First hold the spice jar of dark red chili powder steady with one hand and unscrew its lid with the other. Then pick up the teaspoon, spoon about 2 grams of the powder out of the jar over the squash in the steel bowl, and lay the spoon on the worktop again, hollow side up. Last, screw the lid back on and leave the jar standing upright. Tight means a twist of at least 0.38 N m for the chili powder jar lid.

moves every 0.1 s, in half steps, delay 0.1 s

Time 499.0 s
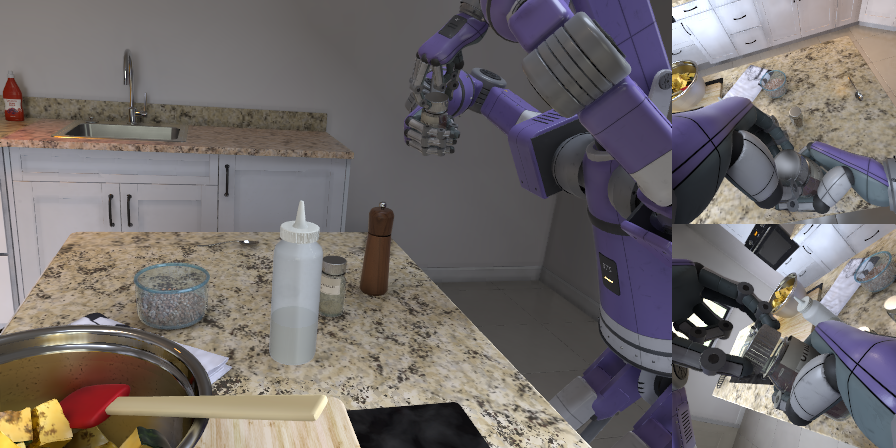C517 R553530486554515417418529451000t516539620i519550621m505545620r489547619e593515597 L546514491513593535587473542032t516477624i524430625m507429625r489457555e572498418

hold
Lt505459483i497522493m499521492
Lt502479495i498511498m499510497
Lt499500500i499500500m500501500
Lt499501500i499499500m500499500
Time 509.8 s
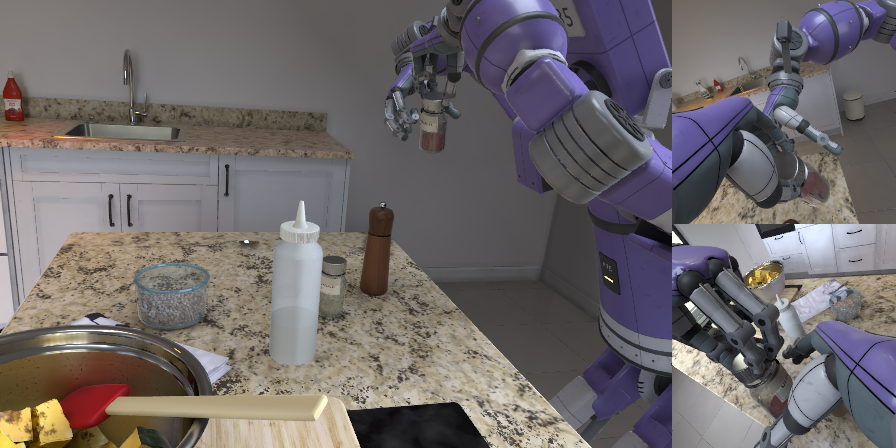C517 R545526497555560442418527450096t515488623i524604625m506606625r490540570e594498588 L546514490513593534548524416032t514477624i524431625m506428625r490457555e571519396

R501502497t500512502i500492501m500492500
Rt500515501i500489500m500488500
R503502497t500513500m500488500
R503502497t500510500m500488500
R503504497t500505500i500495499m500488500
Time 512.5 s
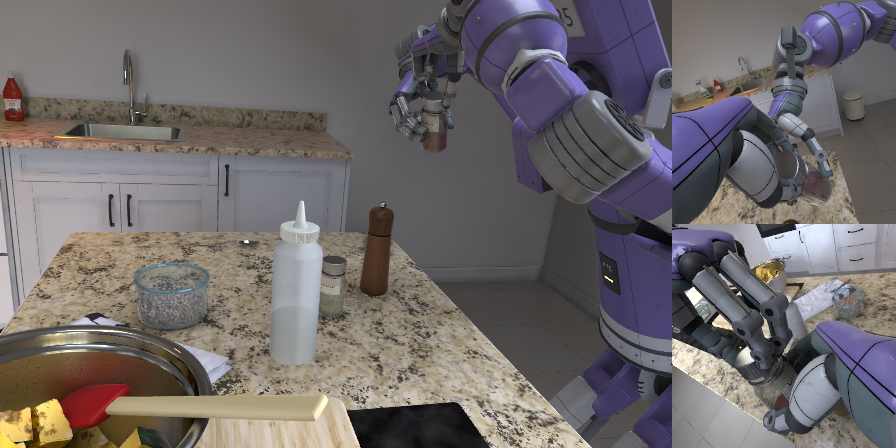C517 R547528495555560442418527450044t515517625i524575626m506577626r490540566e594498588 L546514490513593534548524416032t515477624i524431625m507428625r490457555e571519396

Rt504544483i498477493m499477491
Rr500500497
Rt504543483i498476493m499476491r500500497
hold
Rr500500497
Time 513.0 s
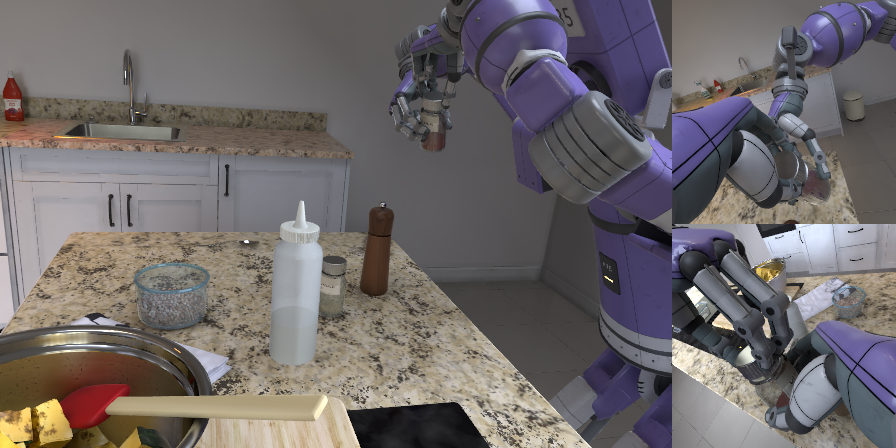C517 R547528495555560442418527450039t515520624i524574625m506575625r490540562e594498588 L546514490513593534548524416032t515477624i524431625m507428625r490457555e571519396

hold
Rt505542483r500501497
Le493512504
Le484524514
Rr500501498 L500500500499496498500e482526517
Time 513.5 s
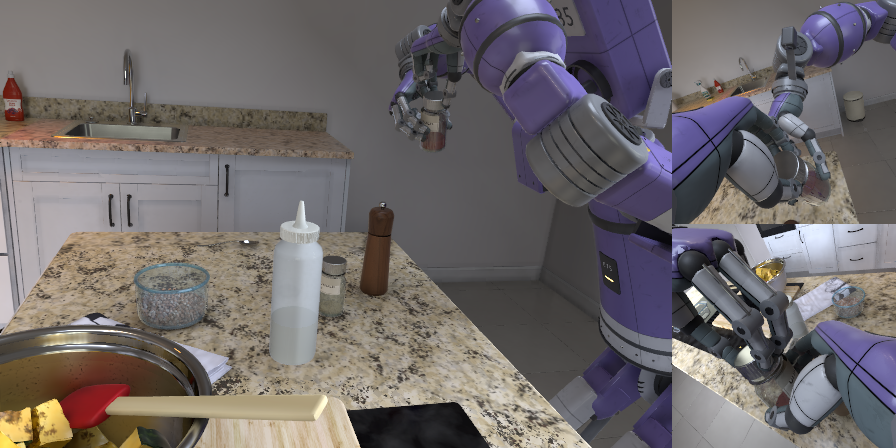C517 R547528495555560442418527450039t515520624i525573625m507575625r490541558e594498588 L546514490513593534549524416032t516477624i524431625m507428625r490457555e571519396

L498500501495464485500e498494507
L499498503488426472500
Rr500501499 L501498502486406467500
L499498503486402465500
L496500501485400463500
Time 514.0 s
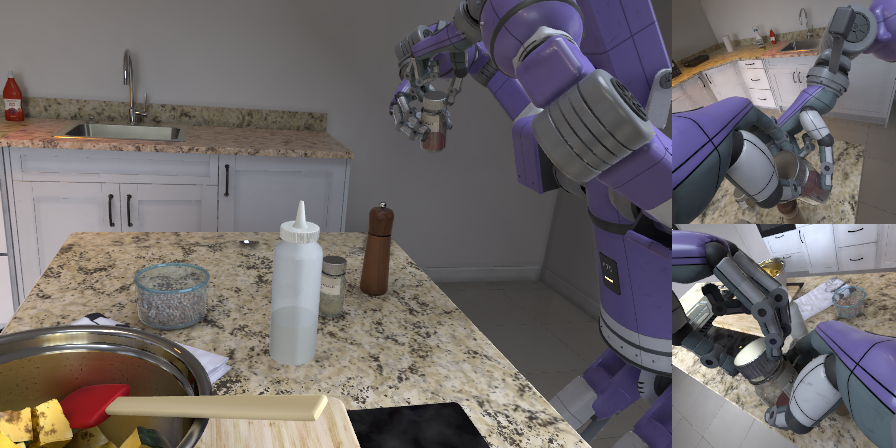C517 R547528495555560442418527450039t515520624i525573625m507575625r490542556e594498588 L546513490513593534588505452032t516477624i524431625m507428625r490457555e572513398

L494500502485400463500
L496500501487400462500
L498500501488404466500
R500500500 L498500501490436478500
hold
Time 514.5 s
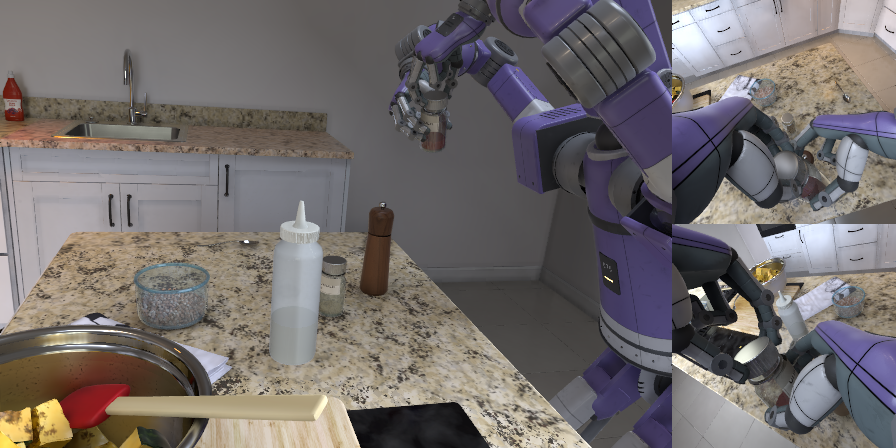C517 R547528495555560442418527450039t515520624i525573625m507575625r490543556e594498588 L545513491513593535589474537032t516477624i524431625m507428625r490457555e576494414

hold
hold
L499496498
L499494498500500500500
hold
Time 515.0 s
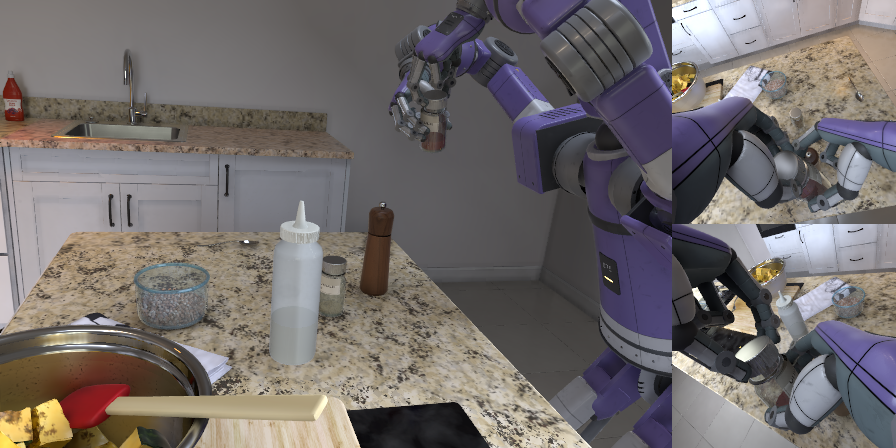C517 R547528495555560442418527450039t515520624i525573625m507575625r490543556e594498588 L544513490513593534587473541032t516477624i524431625m507428625r490457555e577492417

hold
hold
hold
L498482494
L497468484500504500500
L502482474499516504500
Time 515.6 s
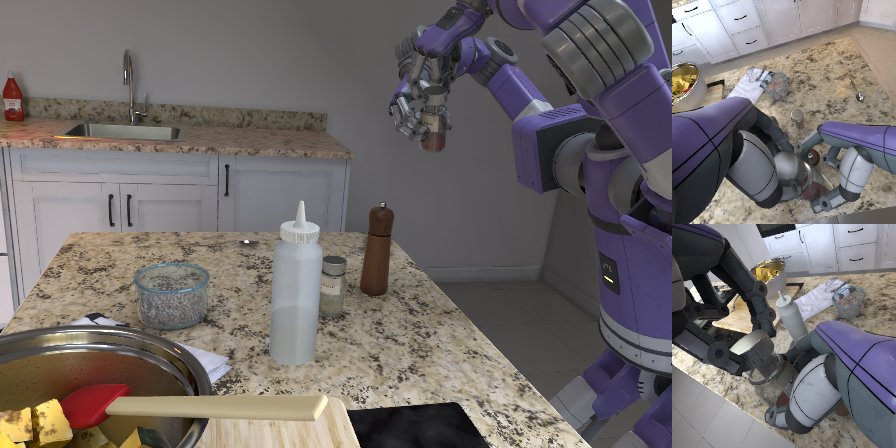C517 R547528495555560442418527450039t515520624i525573625m507575625r490543556e594498588 L544510489513593534587472541032t516477624i524431625m507428625r490457555e577492417

R499498503 L509508465498530507500
R497490516498504501500 L514534459499542509500
R495480534496508501500 L517550458499548511500
R492468558495514504500t506542483i496476493 L521558463498552511500
R489456580494518506500e547532539 L519562464498554511500
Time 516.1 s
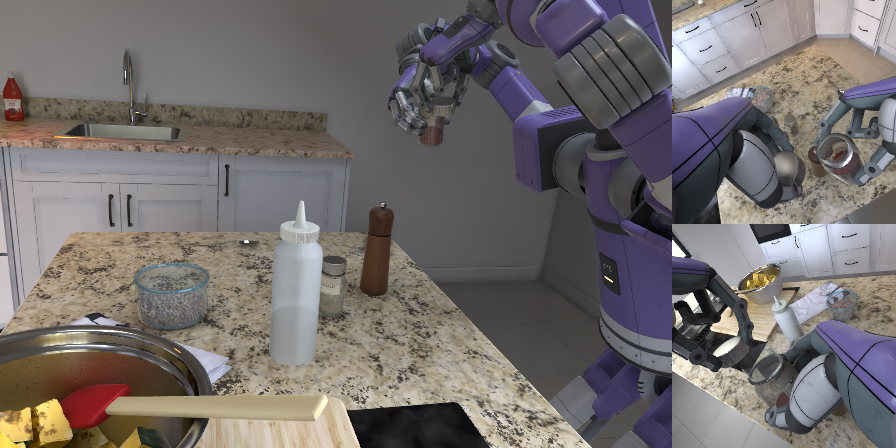C517 R546525500552560439415526453039t515520624i525573625m507575625r490543556e596500591 L547517479516595528597480511032t516477624i524431625m507428625r490457555e577499404

R487452591494520506500 L516564467497552510500
R482456597492524507500 L513566470497550510500
R480476602491528510500 L511568475498550511500
R480498602489532510500 L508566480499550511500
R480524579490528508500 L506558485499542509500
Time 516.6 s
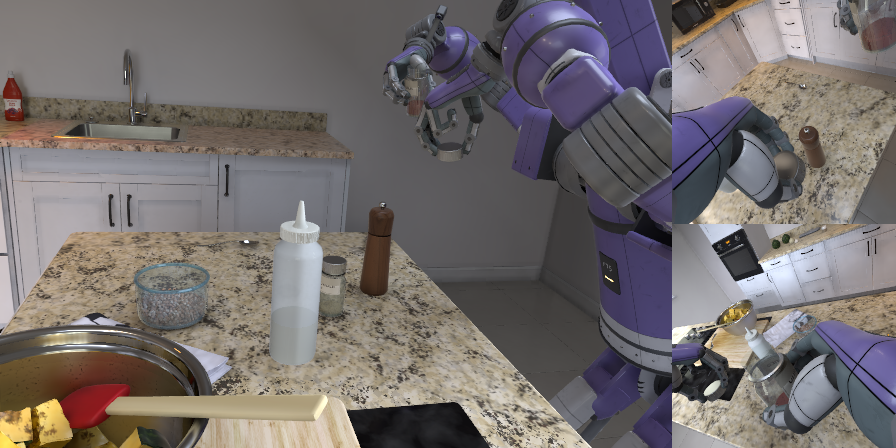C517 R541516524532557425405516472039t517520624i523574625m506574625r490543556e607514601 L551534471517597518593490465032t516477624i524431625m507428625r490457555e577517388

R481544551492524507500t503543483m500478492 L502548489498534507500
R481564532494520506500e451676493 L499544490498530505500
R479578526494522506500e460670476 L497546492498530505500
R479594520494524506500e491652467 L498558494498536507500e507544483
R484602510494522506500e520630466 L498568494499544509500e509552482
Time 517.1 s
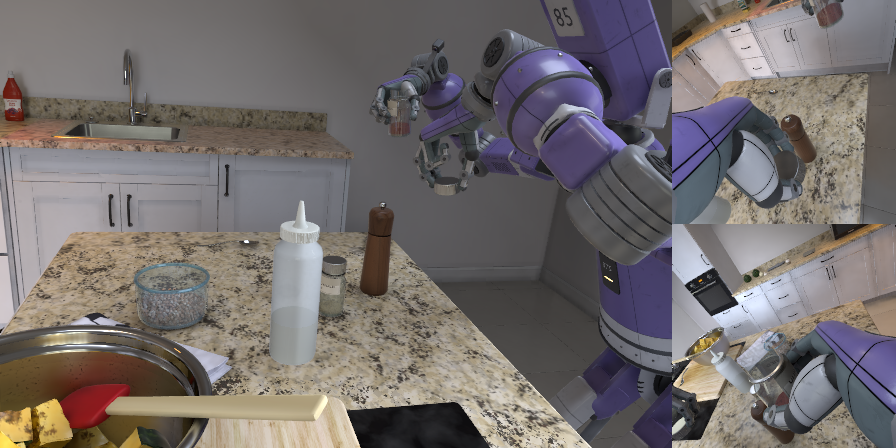C517 R535531536510552415401508493039t517520624i523573625m507574625r490543556e601556603 L551548468515598511578495437032t516477624i524431625m507428625r490457555e579530382

R485606501494518506500t503543483e538614462 L495578498499548511500e508558487
R485608494495516504500 L492584501498550511500
R486608490495514504500 L487588505498552511500
R487610487495514504500 L485592507498552511500
R489606485498514505500 L484590510498550511500
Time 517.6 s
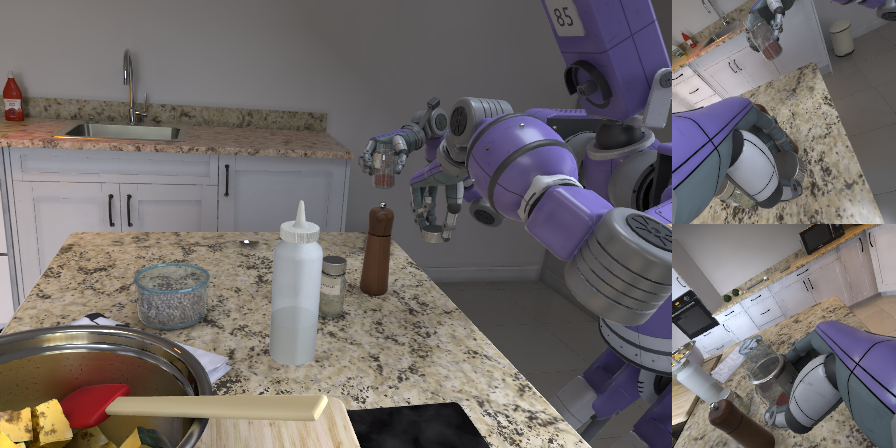C517 R531559535494547412400503508039t516520624i523573625m507574625r490543556e610586592 L549569468509600504542500409032t516477624i524431625m507428625r490457555e580545379

R489606485498514505500 L482590510498550511500
R489602487495512504500 L484584510499544511500
R489598487495512504500 L488576508499536509500
R492582490 L491568505498524507500e498526511
R496566495500506500500 L494562502499514504500
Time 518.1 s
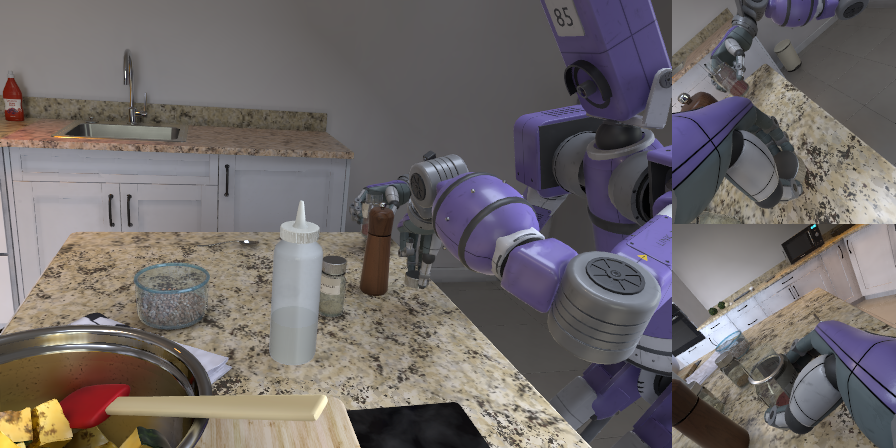C517 R527586531482543412402499520039t516520624i523573625m507574625r490543556e624602578 L545592471501600500505500400032t516477624i524431625m507428625r490457555e578559384

R497550499 L498550501
R500542500 L500540500
R500522500e506508487 L500522500
hold
hold
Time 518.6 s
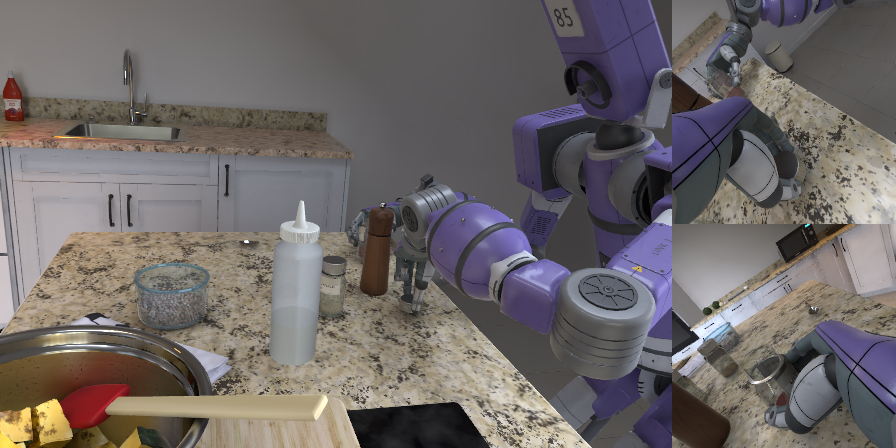C517 R527597531481543412402500521039t515520624i523573625m507574625r490543556e629606573 L544602471500600500501500400032t516477624i524431625m507428625r490457555e580564384

hold
hold
hold
L500500500
L500504500
L500508500
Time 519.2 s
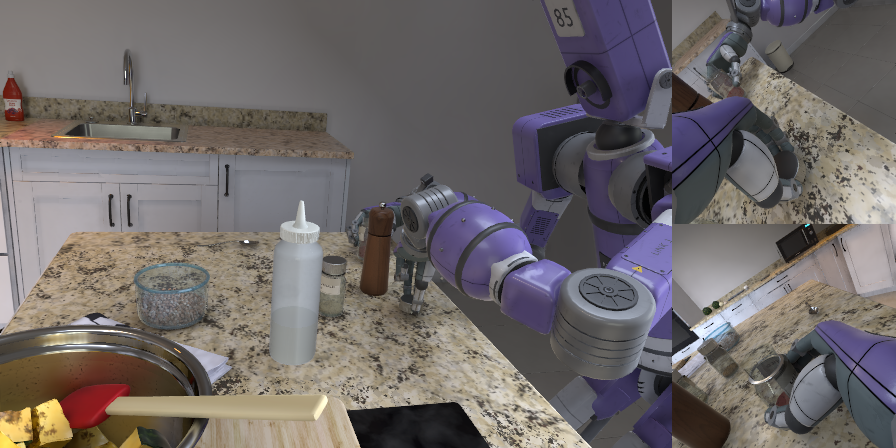C517 R527596531481543412402500521039t515520624i523573625m507574625r490543556e629606572 L544602471500600500501500400032t516477624i524431625m507428625r490457555e580564384

L500510500
L500510500
L500510500
L500510500
L500510500
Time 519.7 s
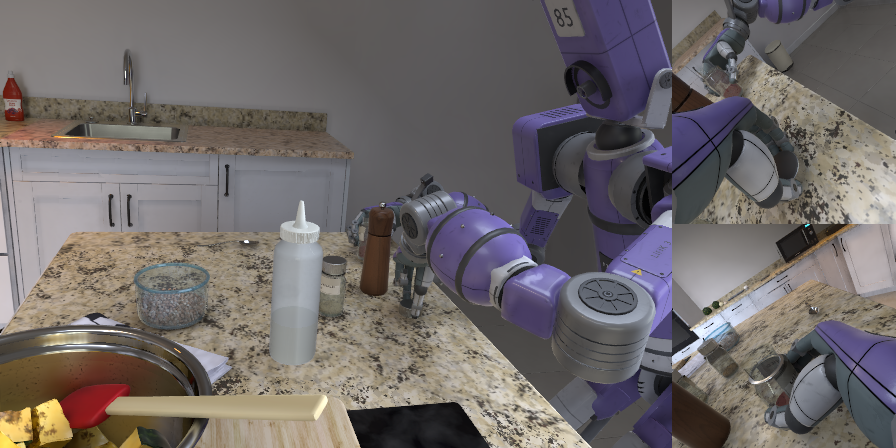C517 R527596531481543412402500521039t515520624i523573625m507575625r490543556e629606573 L544605471500600500501500400032t516477624i524431625m507428625r490457555e580566384

L500500500
hold
hold
hold
Lt506458482i497522493m498522491
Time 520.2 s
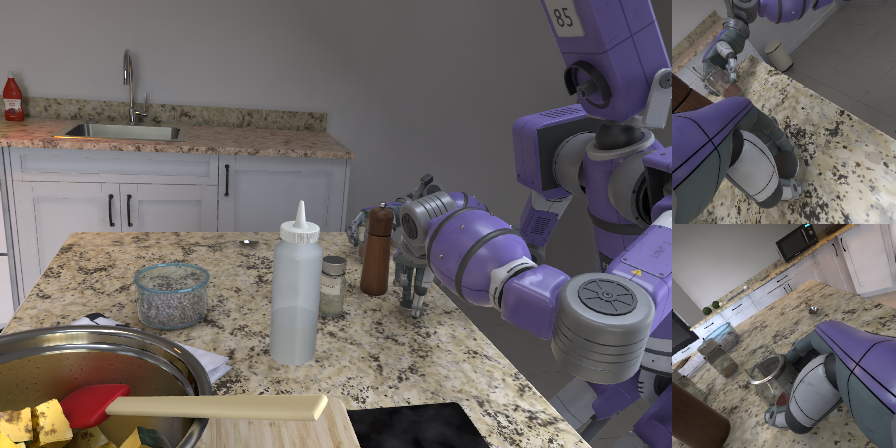C517 R527596531481543412402500521039t515520624i523573625m507574625r490543556e629606573 L544605471500600500501500400032t516477624i524431625m507428625r490457555e580566385

hold
hold
R500504500
R500508500
R500510500 Lt502458481i498523492m501520491
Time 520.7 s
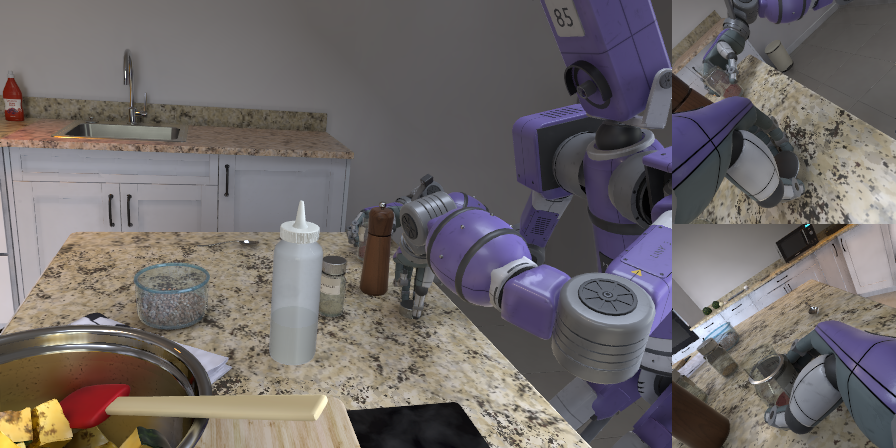C517 R527597531481543412402499521039t515520624i523573625m507575625r490543556e629606572 L544605471500600500501500400032t518477624i524431625m505429625r490457555e580566385

R500510500
R500510500
R500510500
R500500500t503543482i499477493m498477491
hold
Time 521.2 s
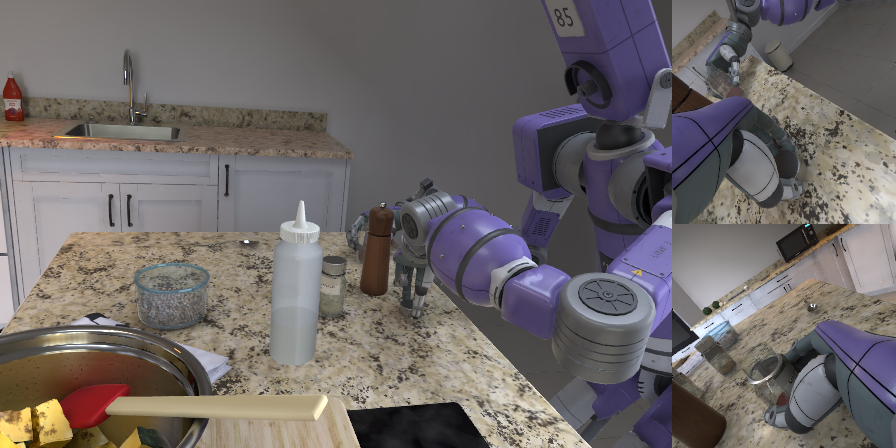C517 R527599531480543412402499521039t516520624i523573625m508575625r490543556e630607572 L544605471500600500501500400032t517477624i526431625m506428625r490457555e580566385

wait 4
Rt505541484i497479494m499477492 Lt503459483i496520493m499521492
Rt502521495i498490498m499489497 Lt501479495i498510498m499510497
Rt500499500i500500501m500499500 Lt500501500i501500500m500501500
Ri500501500m500501500 Li500499500m500499500
Rt500499500i501502500m500502500 Lt500501500i500498500m500498500
